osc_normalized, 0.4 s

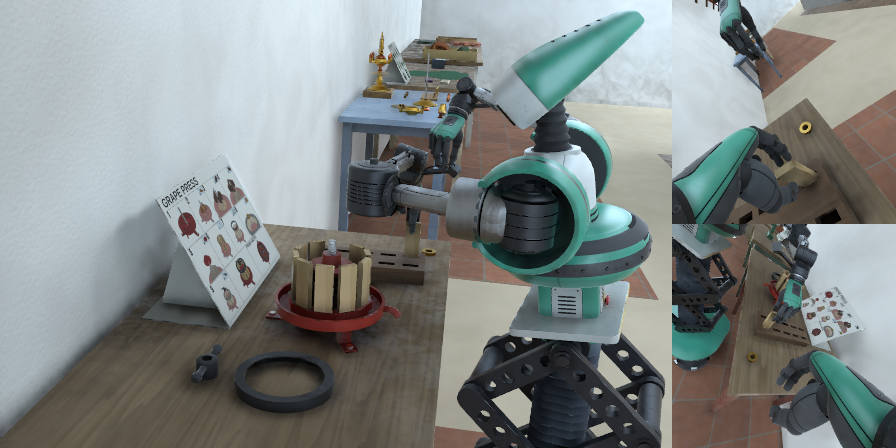R 408 -564 211, 0 -1 -100, 26 97 -1, 28, tips 15 26 125, 23 69 125, 6 68 125, -10 40 66, -21 39 60. L 400 -258 120, 0 0 -100, -30 95 0, 30, tips 15 -25 124, 23 -70 126, 6 -69 125, -10 -40 67, -22 -39 60. Base. Camera -129 1407 697, 38 -87 -32, -91 -42 4

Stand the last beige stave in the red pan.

[0.000, 0.000, 0.000, 0.000, 0.000, 0.000, 0.42, 0.000, 0.000, 0.000, 0.000, 0.000, 0.000, 0.000, 0.000, 0.000, 0.000, 0.000, 0.000, 0.000, 0.000, 0.000, 0.000, 0.000, 0.000, 0.000, 0.000, 0.000, 0.58, -0.004, -0.036, 0.006, -0.009, 0.022, 0.003, -0.014, 0.029, 0.003, 0.000, 0.000, 0.000, 0.000, 0.000, 0.000, 0.000, 0.000, 0.000]
